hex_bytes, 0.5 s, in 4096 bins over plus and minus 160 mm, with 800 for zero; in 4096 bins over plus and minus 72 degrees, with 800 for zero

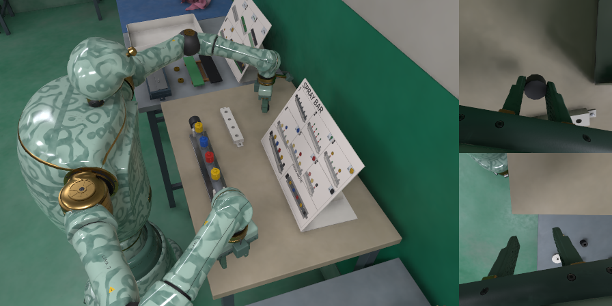R -15 858 462, 0 100 1, 86 0 51, 52. L 113 951 1164, 0 100 1, -18 1 -98, 31. Base. Camera 1023, -2 72 69, 100 3 0

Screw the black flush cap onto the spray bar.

80080080080080080087570FD5E5D37FA7F9762FFF800800800
